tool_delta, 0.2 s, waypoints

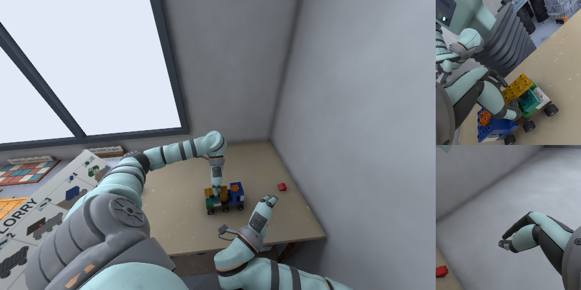R 142 423 239, 63 43 65, 30 -90 31, 0, tips 13 31 105, 14 47 106, 5 36 62. L -37 521 345, -5 100 -2, -13 2 99, 21, tips 14 -16 90, 14 -63 92, 5 -36 55. Base. Head 40 35. Camera 622, -3 63 78, 100 5 0

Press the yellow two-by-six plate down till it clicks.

R500500500500500500500t500499500i500500500m500500500 L500500500500500500501t500501500i499499500m500500504 B500500500
